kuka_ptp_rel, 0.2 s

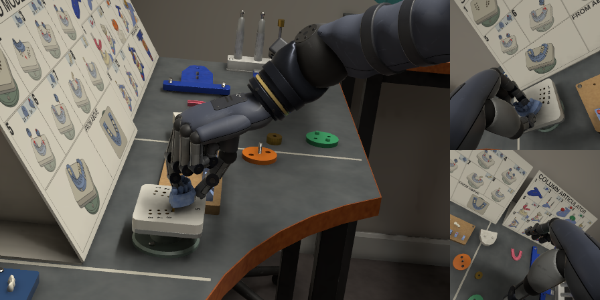R joints 119 11 -79 103 -95 100 -89, 439 49 311, 0 0 -100, 100 0 0, 96, tips 15 -12 123, 21 106 124, 4 106 125, -13 107 122, -28 104 102. L joints -28 110 10 122 41 -49 87, 511 417 77, 16 8 -98, -93 -32 -18, 5, tips 15 -33 123, 16 -61 125, 6 -45 62, -10 -42 56, -22 -42 51. Torso joints 640. Camera 361 1225 472, 13 -91 -39, -98 -17 9

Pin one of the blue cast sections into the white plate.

R: PTP_REL {A1 0.02, A2 -0.06, A3 0.00, A4 -0.03, A5 0.01, A6 0.01, A7 0.02}
L: PTP_REL {A1 -0.73, A2 -0.21, A3 0.17, A4 -0.14, A5 -0.73, A6 0.16, A7 0.39}
L: GRIP(0.0)
